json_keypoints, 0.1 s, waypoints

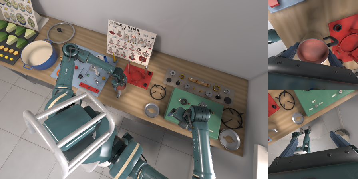R 355 -323 385, 0 0 -100, 0 -100 0, 110. L 405 140 108, -1 0 -100, 96 -27 -1, 92. Base. Camera 135 -178 1081, 30 20 -93, 60 -80 2
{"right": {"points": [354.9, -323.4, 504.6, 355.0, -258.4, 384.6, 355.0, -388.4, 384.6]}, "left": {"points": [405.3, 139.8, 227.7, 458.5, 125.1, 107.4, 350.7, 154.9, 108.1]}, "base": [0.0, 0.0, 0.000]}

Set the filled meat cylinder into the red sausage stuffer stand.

{"right": {"points": [355.1, -323.6, 503.7, 355.1, -258.5, 383.7, 355.1, -388.5, 383.7]}, "left": {"points": [405.2, 139.7, 228.0, 441.7, 129.6, 107.8, 367.7, 150.0, 108.1]}, "base": [-0.2, 0.1, 0.000]}
